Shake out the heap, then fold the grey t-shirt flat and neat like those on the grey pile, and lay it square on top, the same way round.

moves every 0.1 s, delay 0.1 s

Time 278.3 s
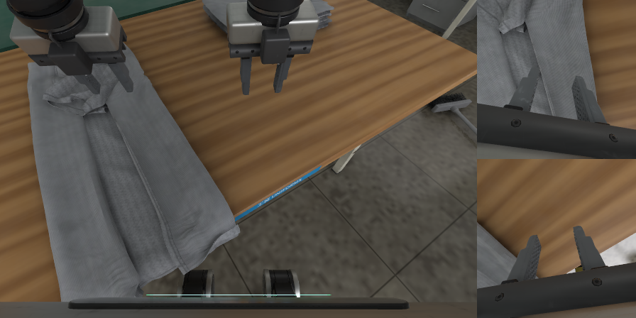C558 R513565328499600507599501511044e583505303 L450565327495597523599502511044e391505278 E500557

R512505471493504499500 L533507471486504498500
R513506470493504499500 L533507471486504498500
R512505472493504499500 L532507472487504498500
R509504477494503500500 L526505477489503499500e519498515
R506503483496502500500 L519504484492503499500
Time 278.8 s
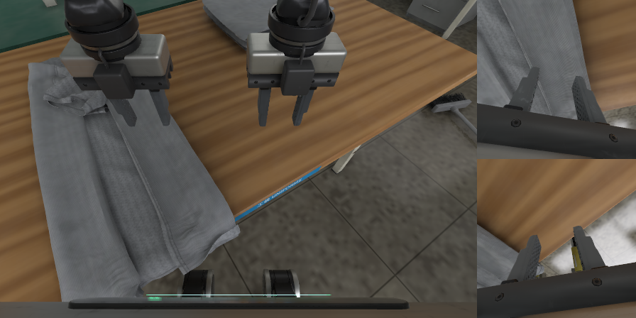C558 R520569311500600494600500502044e591507300 L470569310500600496600500502044e403504290 E500557

R504502491 L510502492
R501500497499500499500
R500500500
hold
B500500501
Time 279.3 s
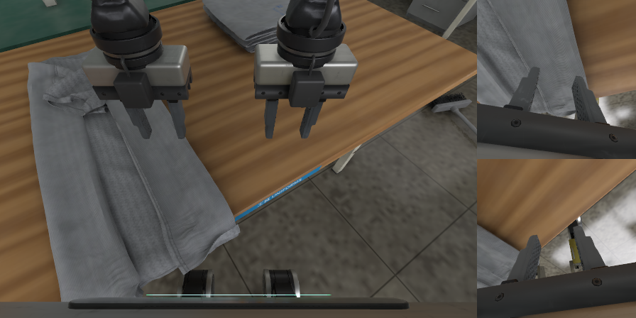C558 R522569308500600491600500501044e592507299 L473569307500600491600500501044e405504292 E500557

B501500507
B502500519
L499500500 B504500534
R499500500 B506500547
B507500558
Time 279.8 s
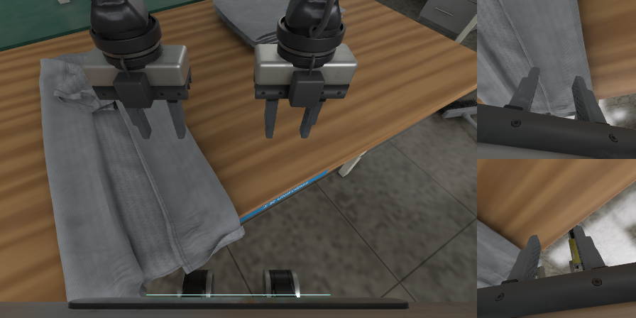C558 R522569308500600491600500501044e592507299 L473569307500600492600500501044e405504292 E500557

B507501566
R499500500 B508501572
L499500499500499500500 B509501575
B509500574
B508500571
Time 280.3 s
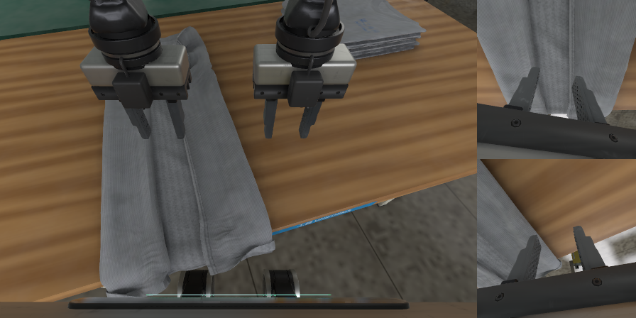C558 R522569308500600491600500501044e590507302 L473569307500600492600500501044e403504289 E500557

B507500565
B507501557
B506501546
L501500501 B504500533
R501500500 B502500519
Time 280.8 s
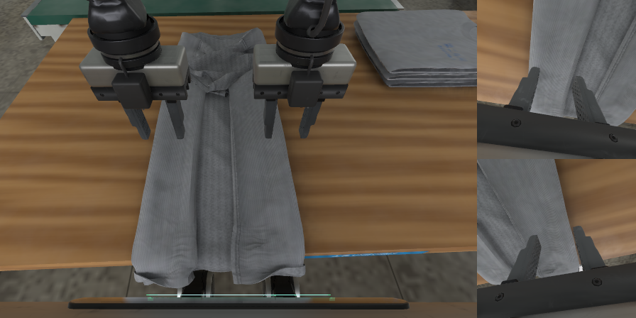C558 R522569308501600491600500501044e591507300 L473569307500600492600500501044e404504291 E500557

hold
R501500500 L501500500500501500500
hold
hold
hold
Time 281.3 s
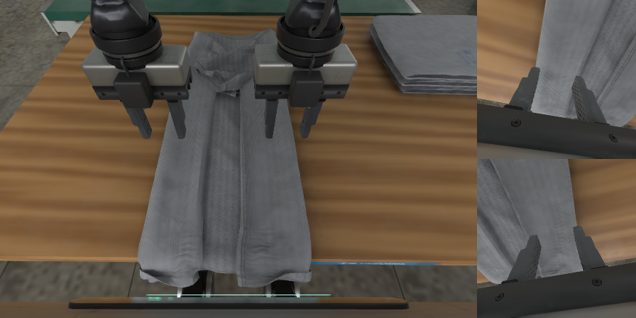C558 R522569308500600491600500501044e592507299 L473569307500600492600500501044e405504292 E500557

R500505500 L500505500
R500511499 L501511499
R499519498 L501518498499500500500
R499523497499500500500 L501523497
R499525497 L500525497499500500500
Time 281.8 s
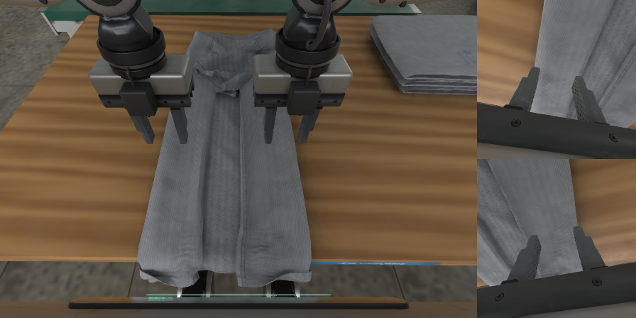C558 R522575307501600491600500501044e592510300 L474575307500600491600500501044e405508293 E500557

R499525497 L500525496499500500500
R500525496500501500500 L500524496
R500524496 L501524496
R500519496 L500519496
R500514497 L500514497e502504502
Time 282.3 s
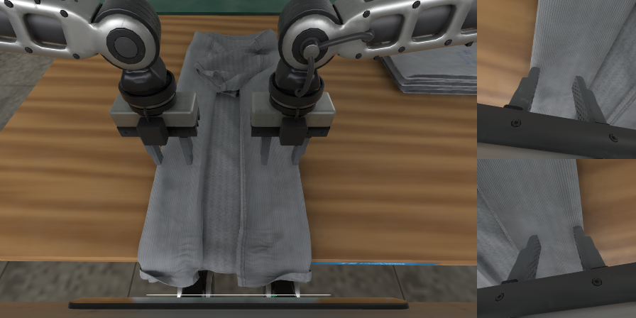C558 R521588305500599490600500500044e591517302 L474588305500599490600500501044e406514295 E500557

R500507498 L500507498
hold
hold
hold
R500502497 L500501498
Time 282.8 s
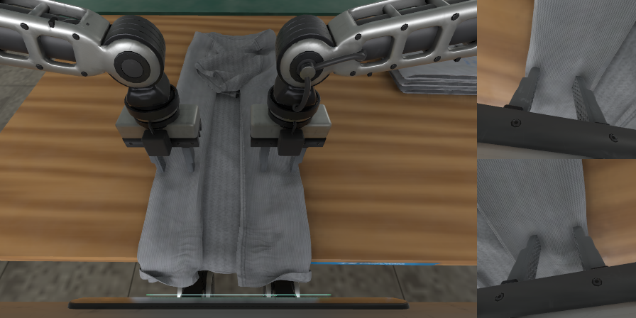C558 R521591305500599490600500500045e591518302 L474591304500599490600500501044e406514296 E500557

R500502493499500501500 L499502494499500500500
R500502489 L499502490
R500502486 L500502487
R501502484 L500502485
R501502484 L500502484
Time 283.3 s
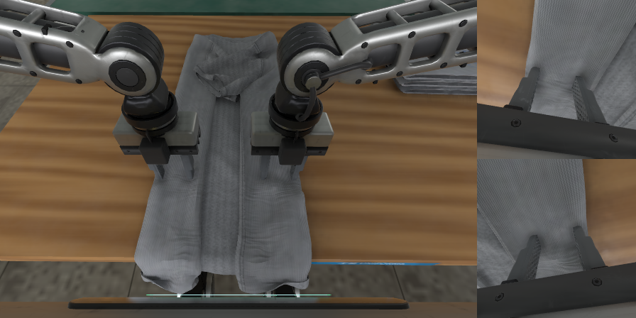C558 R521591299500599490600501500044e591518302 L474591299500599490600500501044e406514295 E500557

R500502484 L500502484
R500502484 L500502484
R500502483e498496500 L499501484
R500502483e498497501 L499501483e500498499
R500502483 L500501483
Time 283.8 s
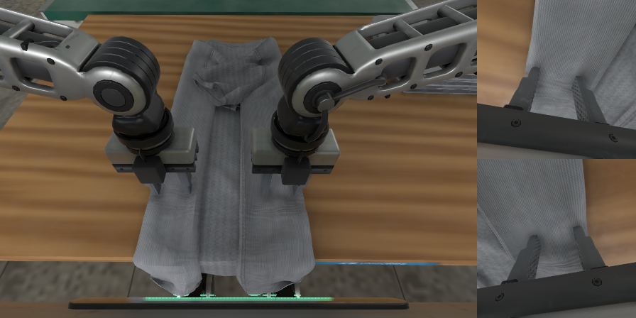C558 R521590291500599490600500500045e591516302 L474590291500599490600500501044e405514294 E500557

R501502484 L501502483
R501502487 L500502486
R500502490 L499501489
R500502494
hold
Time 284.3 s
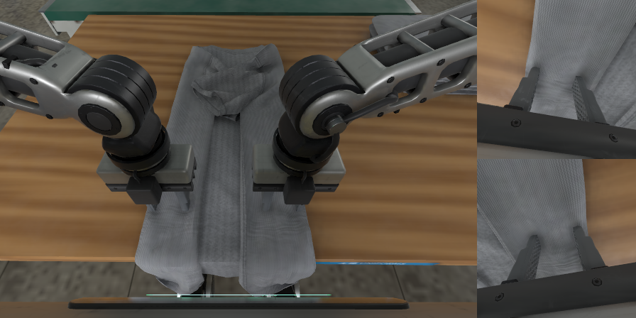C558 R522591285500599490600500500045e590517302 L474591285500599490600500501044e405514295 E500557

hold
hold
hold
R501491499500500500512 L500491499500500501512
R502479500 L500479500
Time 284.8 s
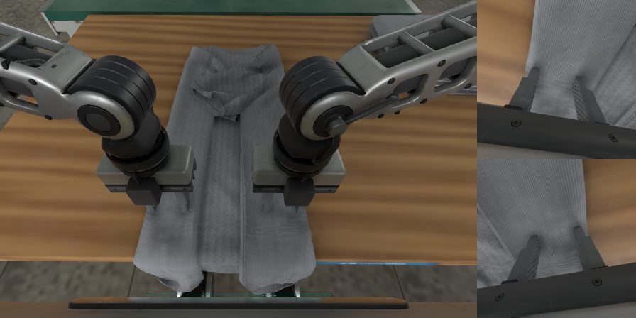C558 R522589285500599489600500500057e591516302 L474589285500599489600500501056e405513294 E500557

R503469504 L499469503500501500500
R505465507500499500500 L497465507500501500500
R507470513504496500500 L496469513504503500500
R509477520508493501500 L494477520508507499500
R512482528510492501500 L491482529510508498500e488491486
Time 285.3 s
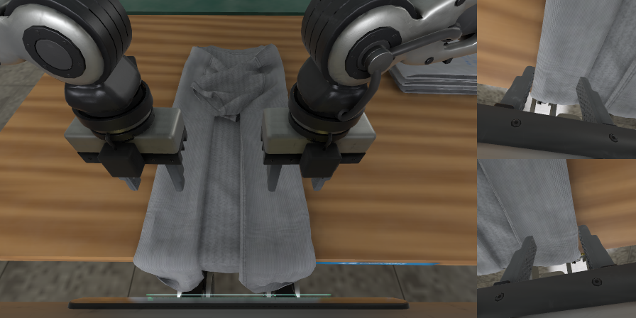C558 R525574291499600495600501506056e596508297 L472574290500600495600500495056e401505289 E500557

R513484535511492502500 L489484536511508498500e486494486
R515485542511492502500 L488486542511508498500e486499487
R516487547511492502500 L487487547511508498500e488502489
R515489551510492502500 L486489551510508498500e491503491
R515490552511492502500 L487490553511508498500
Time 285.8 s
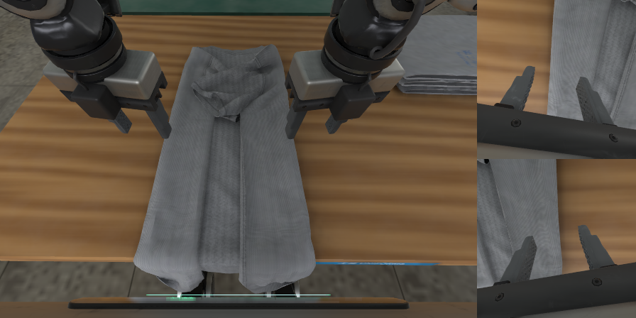C558 R532567311495599513598502520056e604507291 L466567310504599513598498482056e395505284 E500557

R513492553511492501500e508502494 L489492553511508498500
R511494552511492501500 L491494551511508498500
R508496550511492502500 L493496549511509498500
R505498547510491503500 L496498546510509498500
R503500545509491504500 L499500544509509496500
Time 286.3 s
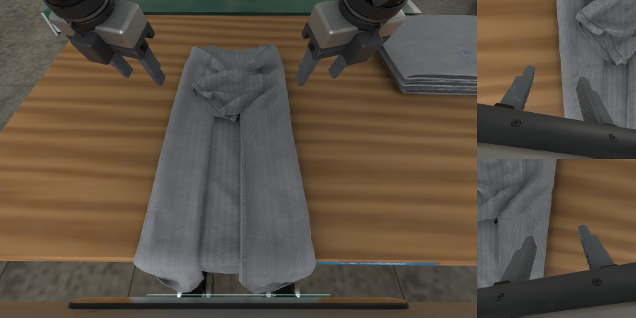C558 R538563341487594531593501536057e608510289 L461563340512594532594500465056e394508283 E500557

R501502544509491505500 L501501543509509495500e504506506
R500503543509490505500 L501503542509510495500
R500503543508490505500 L502504542508510495500
R500505544508490506500e493510508 L502506542508510495500
R500508544508490506500 L501507542508510495500
